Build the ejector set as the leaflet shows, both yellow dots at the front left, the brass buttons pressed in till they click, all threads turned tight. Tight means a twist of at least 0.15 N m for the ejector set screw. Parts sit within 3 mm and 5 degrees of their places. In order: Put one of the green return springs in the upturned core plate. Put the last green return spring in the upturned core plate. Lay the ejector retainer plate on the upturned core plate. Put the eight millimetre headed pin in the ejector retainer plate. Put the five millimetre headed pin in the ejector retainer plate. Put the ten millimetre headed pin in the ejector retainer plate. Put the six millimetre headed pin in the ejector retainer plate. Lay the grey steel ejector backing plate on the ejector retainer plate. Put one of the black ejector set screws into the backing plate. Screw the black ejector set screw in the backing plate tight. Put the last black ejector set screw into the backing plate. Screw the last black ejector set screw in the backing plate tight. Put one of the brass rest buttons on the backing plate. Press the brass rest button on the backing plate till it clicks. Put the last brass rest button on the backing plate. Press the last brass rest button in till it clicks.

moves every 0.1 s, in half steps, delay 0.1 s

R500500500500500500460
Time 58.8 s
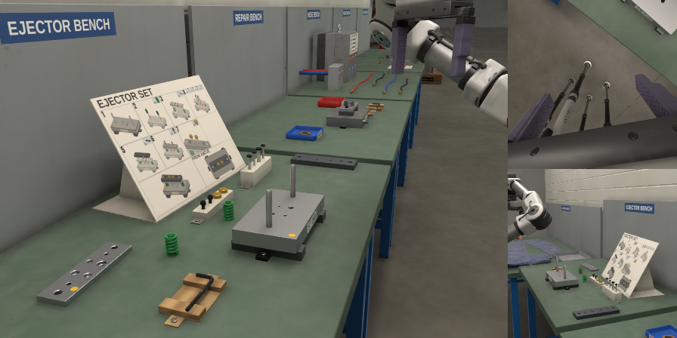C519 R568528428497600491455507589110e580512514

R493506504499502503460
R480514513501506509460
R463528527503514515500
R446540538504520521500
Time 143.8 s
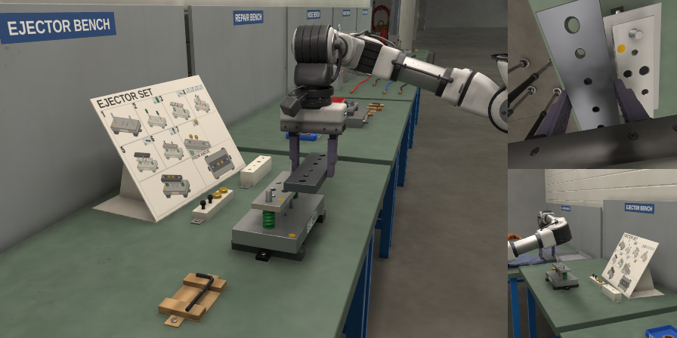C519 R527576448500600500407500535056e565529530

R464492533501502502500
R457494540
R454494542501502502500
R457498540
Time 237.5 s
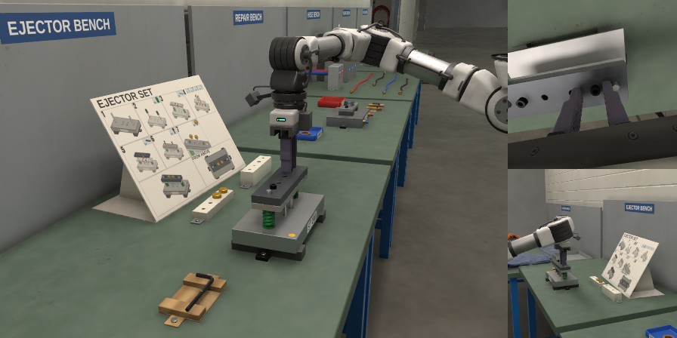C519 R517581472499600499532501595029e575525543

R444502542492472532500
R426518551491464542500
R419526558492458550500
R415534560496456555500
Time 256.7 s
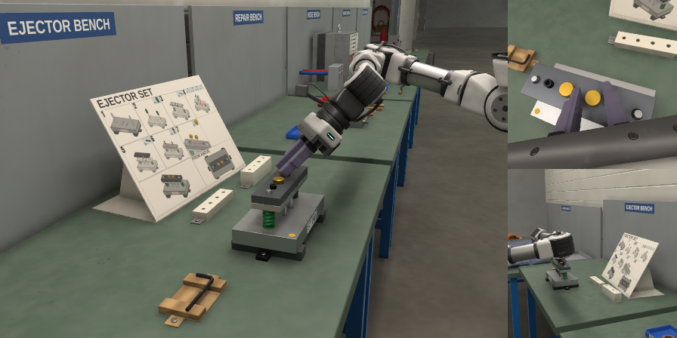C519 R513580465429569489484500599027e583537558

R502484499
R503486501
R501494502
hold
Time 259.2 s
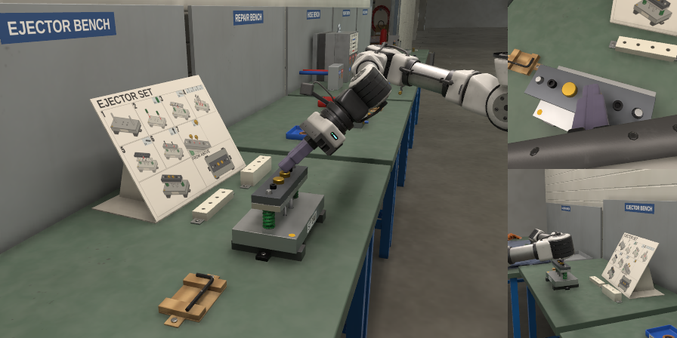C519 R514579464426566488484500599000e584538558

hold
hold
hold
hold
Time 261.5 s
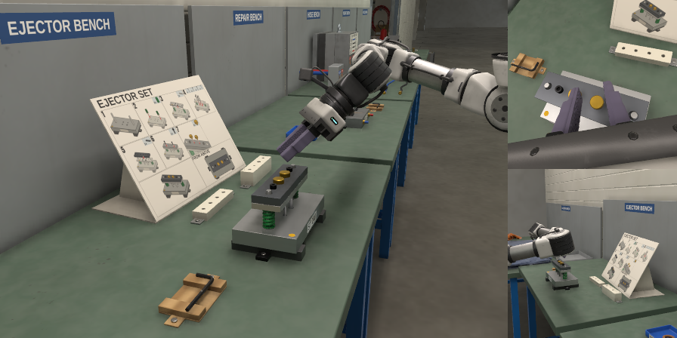C519 R514570465426567488484500599030e585534558

R520424501
R517436503
R511456502
R507474500
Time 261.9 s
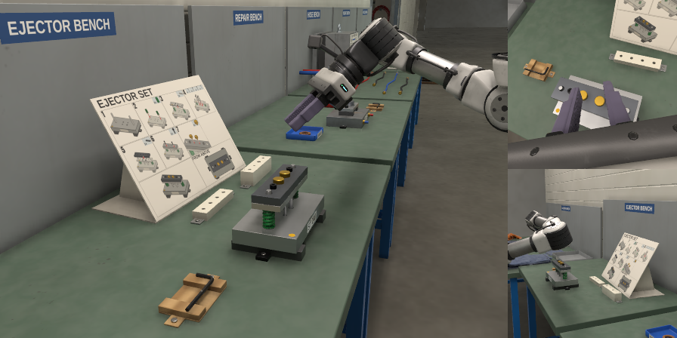C519 R518556465426567488484500599030e588527558

hold
hold
hold
hold
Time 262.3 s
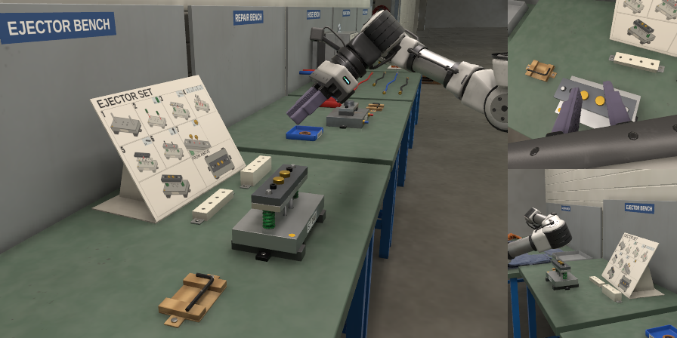C519 R519553465426567488484500599030e589525558

hold
hold
hold
hold
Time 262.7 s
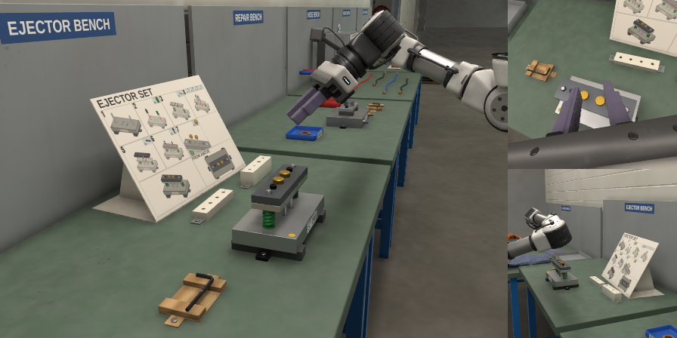C519 R519553465426567488484500599030e589525558

hold
hold
hold
hold
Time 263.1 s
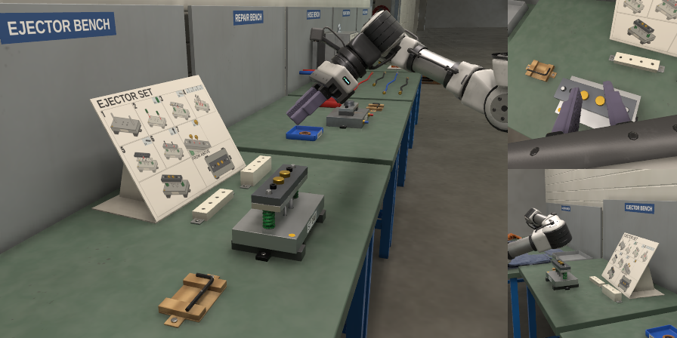C519 R519553465426567488484500599030e589525558

done
